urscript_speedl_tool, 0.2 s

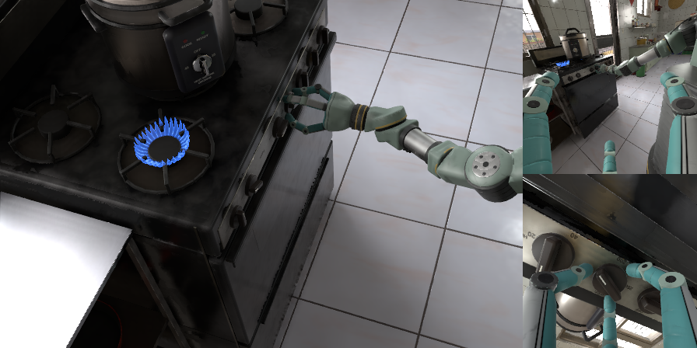R -48 1115 1034, -93 0 36, -36 0 -93, 53, tips 0 -35 146, 30 17 146, -30 17 146. L 411 926 196, -32 7 94, 86 -38 32, 142, tips 0 82 147, 71 -41 147, -71 -41 147. Camera 1948, -9 80 60, 99 11 0

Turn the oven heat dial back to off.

speedl(in_tool([0.000, 0.000, 0.000, 0.00, 0.00, 0.00]), a=5) # right
rq_move(150) # right
set_thumb([0.000, 0.000, 0.000]) # right
set_index([0.000, 0.000, 0.000]) # right
set_middle([0.000, 0.000, 0.000]) # right
speedl(in_tool([0.000, 0.000, 0.000, 0.00, 0.00, 0.00]), a=5) # left
rq_move(0) # left
set_thumb([0.000, 0.000, 0.000]) # left
set_index([0.000, 0.000, 0.000]) # left
set_middle([0.000, 0.000, 0.000]) # left
